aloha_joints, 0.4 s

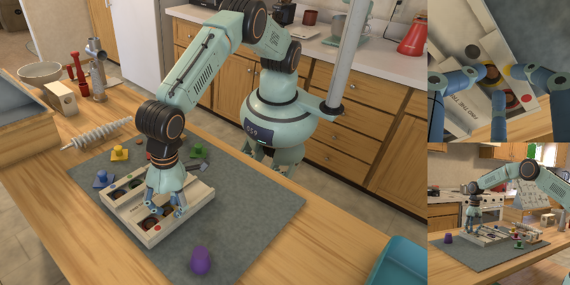R joints -10 47 62 0 62 -20, 617 124 64, 1 3 -100, 86 51 3, 32, tips 0 -24 147, 20 12 146, -21 12 146. Torso joints 269. Base. Camera 894 508 626, -59 -53 -61, -68 73 3
[-0.183, 0.814, 1.090, 0.005, 1.079, -0.357, 0.23, 0.000, -0.024, 0.147, 0.020, 0.012, 0.146, -0.021, 0.012, 0.146, 0.269, 0.000, 0.000, 0.000]

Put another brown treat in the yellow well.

[-0.188, 0.751, 1.188, -0.020, 0.954, -0.227, 0.39, 0.000, -0.036, 0.147, 0.031, 0.018, 0.146, -0.031, 0.018, 0.146, 0.269, 0.000, 0.000, 0.000]
